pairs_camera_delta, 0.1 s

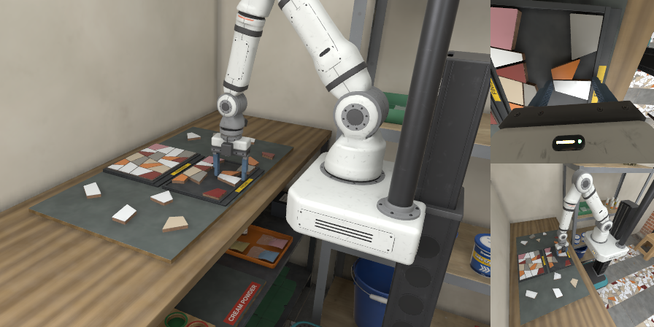R -46 32 1253, -4 91 41, 95 16 -26, 78. Base. Camera 573, 4 -91 -40

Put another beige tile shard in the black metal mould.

position x=+0 y=-6 z=-2 grip=+10 | base forward=+0 left=+0 turn_left=+0.0
